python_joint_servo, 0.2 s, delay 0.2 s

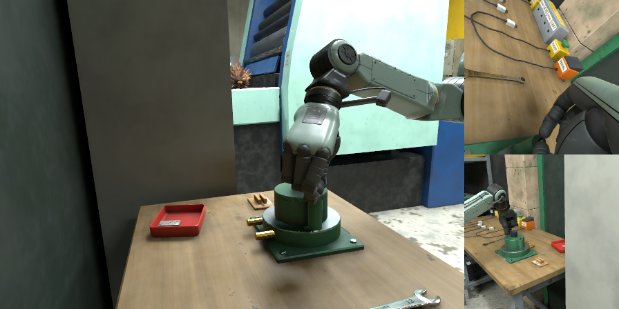R joints -7 24 87 22 -81 -45, 691 155 913, 9 -6 -99, 61 79 0, 0, tips 23 42 128, 25 69 131, 8 53 81, -13 49 73. Torso joints 693. Camera 896 643 1110, -14 -97 -21, -99 15 -5
arm.servo_j([-0.115, 0.427, 1.519, 0.384, -1.410, -0.787])
arm.gripper.move(0.000)
arm.move_thumb(0.023, 0.042, 0.128)
arm.move_index(0.025, 0.069, 0.131)
arm.move_middle(0.008, 0.053, 0.081)
arm.move_ring(-0.013, 0.049, 0.073)
torso.move(0.693)

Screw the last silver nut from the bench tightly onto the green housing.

arm.servo_j([-0.170, 0.380, 1.593, 0.194, -1.345, -0.473])
arm.gripper.move(0.001)
arm.move_thumb(0.024, 0.049, 0.126)
arm.move_index(0.026, 0.063, 0.128)
arm.move_middle(0.008, 0.054, 0.078)
arm.move_ring(-0.013, 0.050, 0.070)
